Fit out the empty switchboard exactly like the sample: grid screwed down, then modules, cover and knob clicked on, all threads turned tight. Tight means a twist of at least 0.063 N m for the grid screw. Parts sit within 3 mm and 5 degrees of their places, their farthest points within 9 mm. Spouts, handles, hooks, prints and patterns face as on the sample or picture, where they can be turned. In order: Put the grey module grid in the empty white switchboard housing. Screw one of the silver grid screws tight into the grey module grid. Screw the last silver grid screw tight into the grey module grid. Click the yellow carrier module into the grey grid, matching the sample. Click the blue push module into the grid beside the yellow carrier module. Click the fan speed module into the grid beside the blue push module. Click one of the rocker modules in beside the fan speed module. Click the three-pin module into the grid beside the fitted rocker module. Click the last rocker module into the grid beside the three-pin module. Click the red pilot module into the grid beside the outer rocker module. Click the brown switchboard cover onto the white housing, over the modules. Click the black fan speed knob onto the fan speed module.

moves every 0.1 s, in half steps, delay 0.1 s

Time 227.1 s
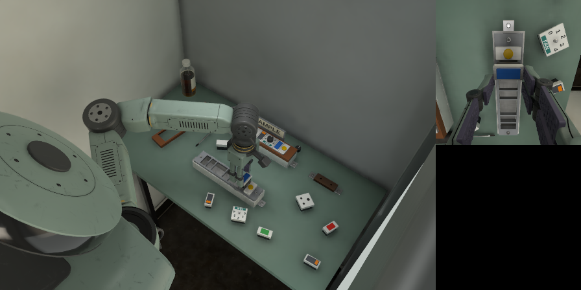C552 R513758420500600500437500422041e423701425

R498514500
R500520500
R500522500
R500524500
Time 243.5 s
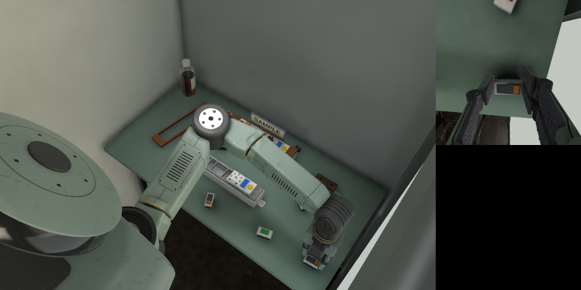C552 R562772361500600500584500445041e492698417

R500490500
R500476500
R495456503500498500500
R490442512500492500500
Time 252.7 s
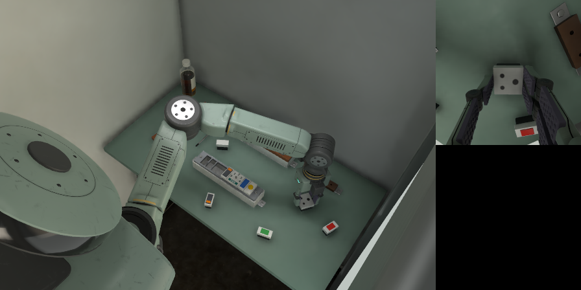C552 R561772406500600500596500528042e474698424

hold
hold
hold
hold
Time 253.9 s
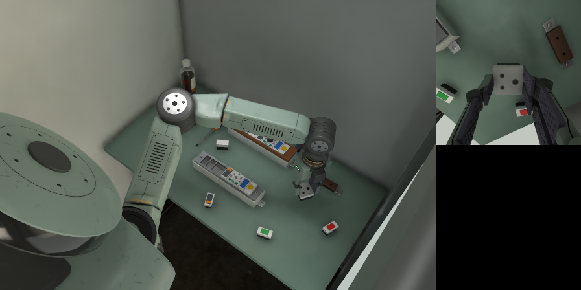C552 R558756408500600500595500531042e469689423

R403494541500474502500e403492508
R394498545500472500500e391498504
R394500545498470500500
R389500546498470502500
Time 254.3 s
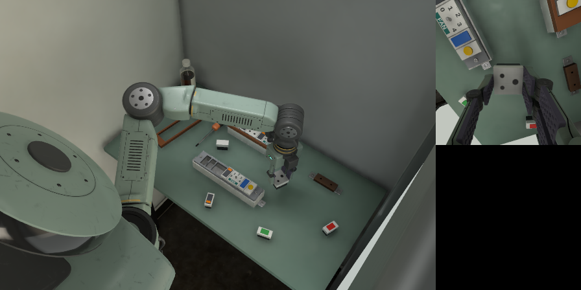C552 R534753418501600501586499551042e441686425

R392500545500472502500
R392500545500472502500
R398500544500472502500
R407500539500474502500
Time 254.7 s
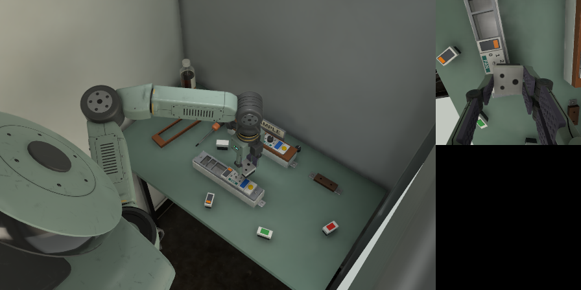C552 R511753428501600500573500568042e418685419

R427508531500480502500
R447518523500486500500
R473524511e479516494
R491522502e494514501
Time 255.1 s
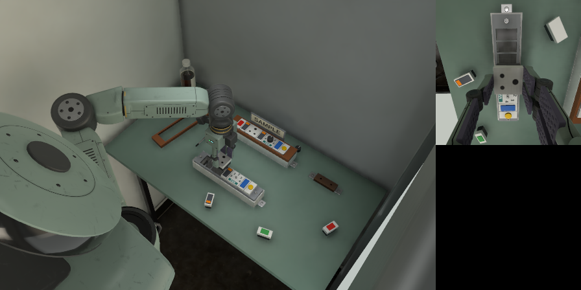C552 R496755434500600500563500578042e408687415

R500512500e502506502
Re502504502
hold
R500500500
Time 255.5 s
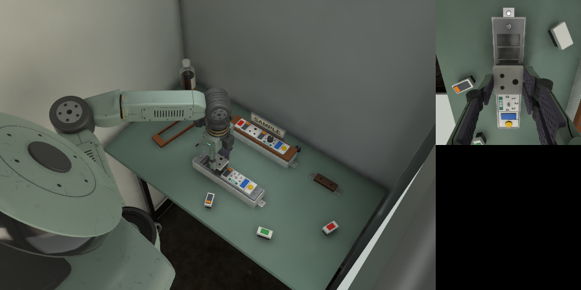C552 R496757434500600500563500577042e408688415

R500502500
R500508500
R500514500500498500500
R500520500
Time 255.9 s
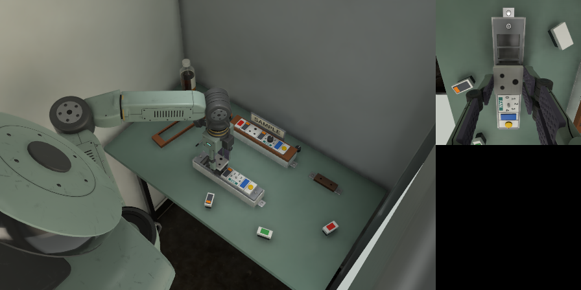C552 R496759434500600500563500578042e408688415

R502522500
R502524500
R500524500
R500522500
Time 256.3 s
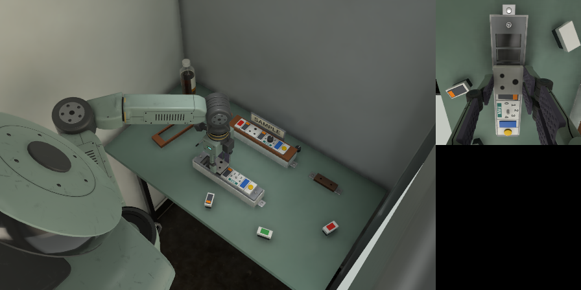C552 R496763434500600500562500578042e408690416

R500522500
R500520500
R500522500
R500526500
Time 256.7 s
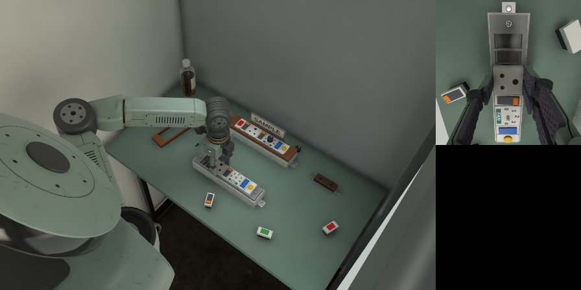C552 R496766434500600500563499578042e408691417

R500530500
hold
hold
R500522500
R500514500
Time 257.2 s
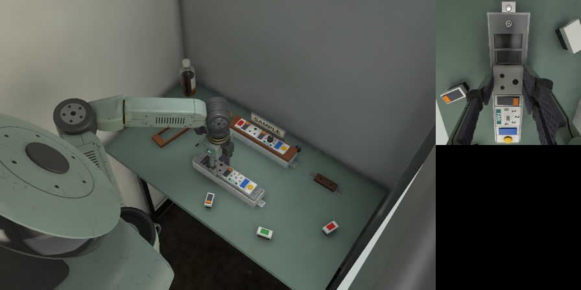C552 R496766434500600500563500578042e408692417

R500504500
R500498500
R500496500
R500496500500500500516
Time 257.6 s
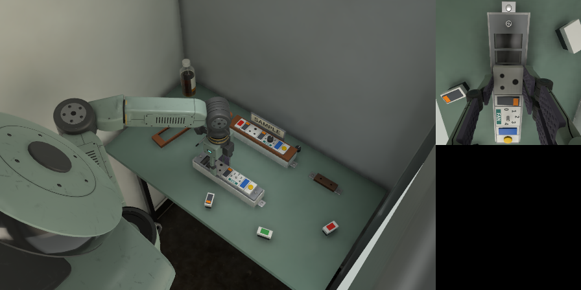C552 R496766434500600500563500578042e408691416

hold
hold
hold
hold
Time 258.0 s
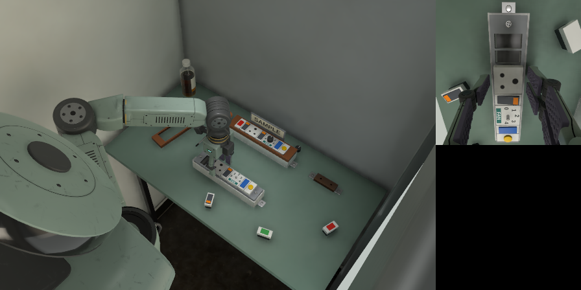C552 R496766434500600500563499578058e408691416

hold
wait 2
R500492500
R498482498
R497474485500494502500
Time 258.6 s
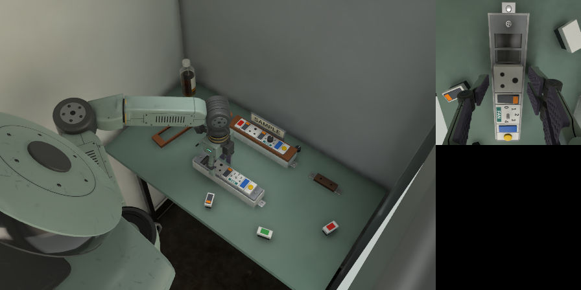C552 R496764434500600500563500578058e408691416

R494470468500486502504
R490478445500474500500
R485490426500466500500
R485496418500462500500
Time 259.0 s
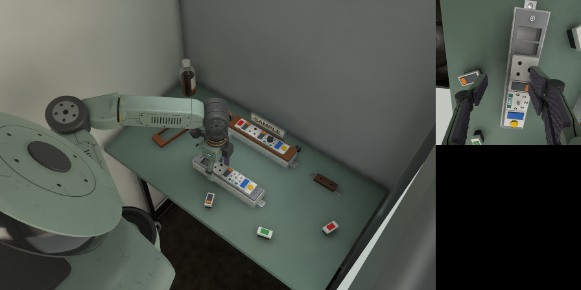C552 R494759423500600501548500588062e405684412

R487500420498462500500e483482483
R490510437498470500500
R492520456498480500500
R496522477498490500500
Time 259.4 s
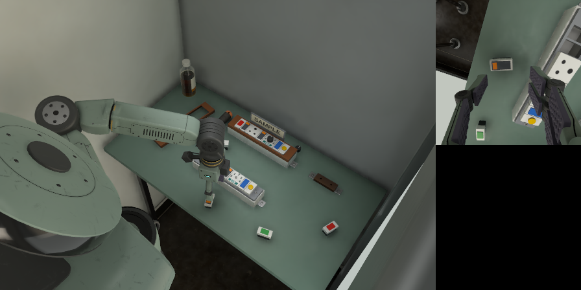C552 R491760409500600501528499596062e403681410

R500518492500496500500e504494501
R500512498e506492499
Re502496498
hold
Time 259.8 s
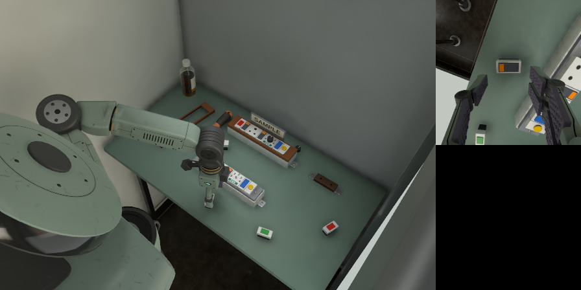C552 R491764407500600501525500597062e404680410

hold
R500508500e504496501
R500518500e508490501
R500526500e514482501
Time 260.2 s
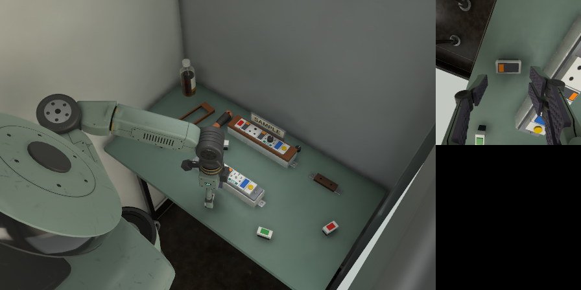C552 R491765407500600500525500597062e404680410

R502530500e518476499
R502524500e519476497
R500516500e513480496
R498508500e505490497
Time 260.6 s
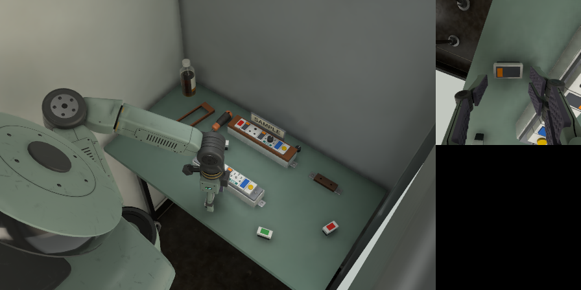C552 R491771408500600500525500597062e408675410

Re500498500
hold
R500500500500500500469
hold
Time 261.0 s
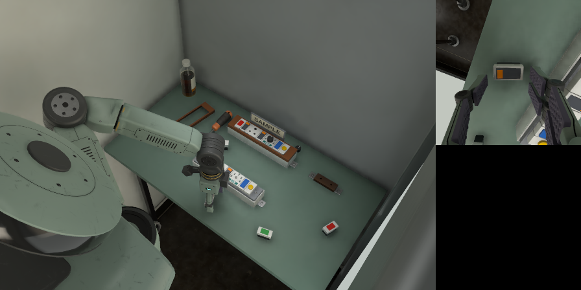C552 R491771408500600500525500597062e408674409

hold
hold
hold
hold
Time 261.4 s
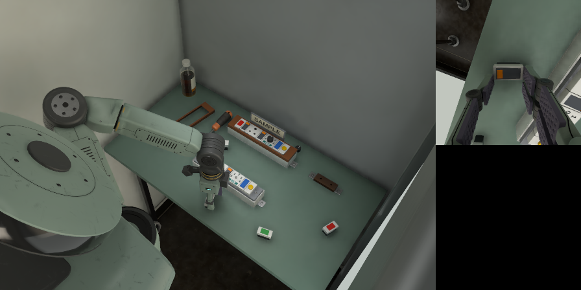C552 R491771408500600500525500597042e408674409

hold
hold
hold
hold
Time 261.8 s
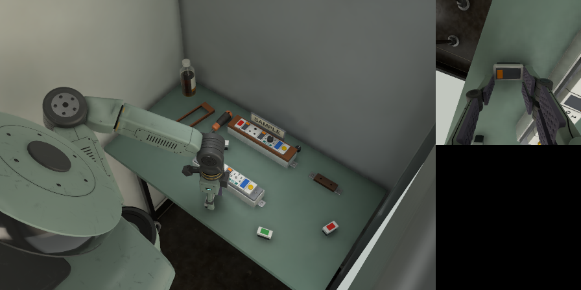C552 R491771408500600500525500597041e408674409

hold
hold
R500490500
R500476500e486510497
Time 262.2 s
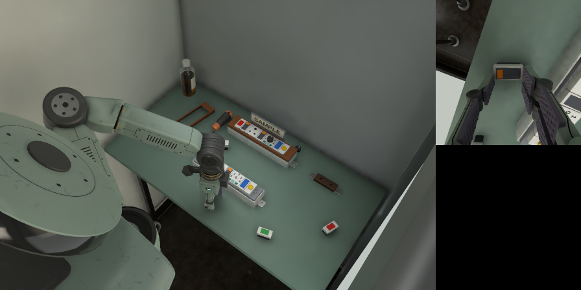C552 R491771408500600500525500597041e408674409

R500456502500504500500e474530499
R499440504498512500500e471540501
R498442512498532500500e478528498
R499452518500554500500e488514498
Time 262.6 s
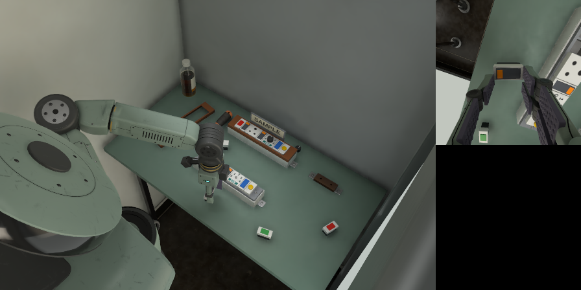C552 R491760408501600500532500595041e403679409

R498470522500566502500e493520505
R498484522500570502500
R498492524500572500500
R498496524502574500500
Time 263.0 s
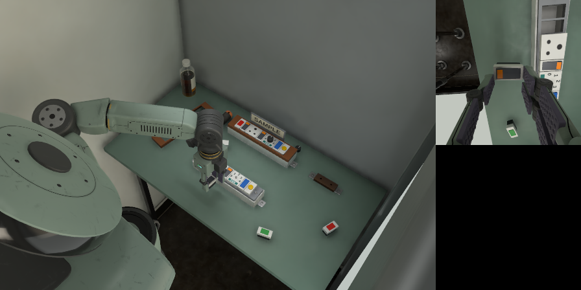C552 R491754414500600499578500562041e401685410

R498498524502572500500
R498498524500572500500
R498498522500572500500
R496498522500572500500
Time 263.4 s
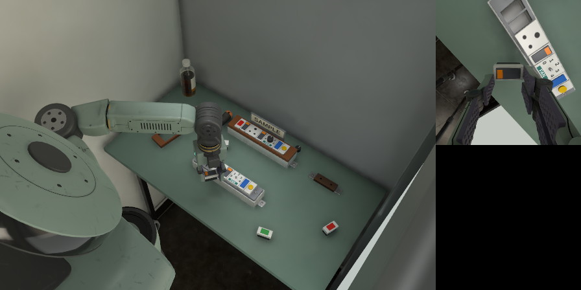C552 R490754419500600500599500512041e400691411

R498498524500572500500e499514504
R498498524502572500500e499512504
R498498522502572500500e499514504
R498498524500572500500
